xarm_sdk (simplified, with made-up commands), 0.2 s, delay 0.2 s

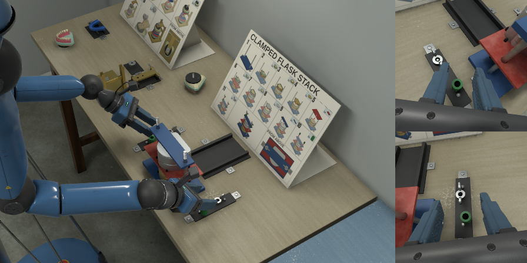R 506 -214 899, 74 20 -64, 27 -96 0, 58. L 459 103 898, 66 -39 -65, -51 -86 0, 38. Base. Camera 120 -1134 2174, 26 65 -71, 92 -38 -1
right.set_servo_cartesian([505.7, -213.6, 899.0, 179.9, -49.9, 15.5])
right.set_gripper_position(522)
left.set_servo_cartesian([459.1, 103.2, 897.8, 179.8, -49.7, -30.3])
left.set_gripper_position(345)
base.move(0.0, 0.0, 0.0)

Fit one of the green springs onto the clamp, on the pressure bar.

right.set_servo_cartesian([505.7, -214.4, 861.5, 179.8, -49.8, 15.6])
right.set_gripper_position(341)
left.set_servo_cartesian([459.7, 103.0, 860.5, 179.8, -49.7, -30.3])
base.move(-0.1, 0.1, 0.0)
